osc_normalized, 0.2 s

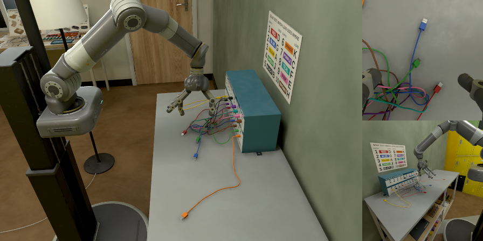R 584 120 181, -7 -26 -96, -100 6 6, 113, tips 0 -73 176, 30 125 157, 0 63 178, -30 124 157. Base. Camera 510 -1015 893, 0 83 -55, 100 -4 -5

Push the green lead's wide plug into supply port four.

[-0.032, -0.033, -0.059, 0.021, -0.010, -0.133, -0.25, 0.000, 0.031, 0.001, 0.000, 0.000, 0.000, 0.000, -0.048, 0.000, 0.000, 0.000, 0.000, 0.000, 0.000, 0.000]
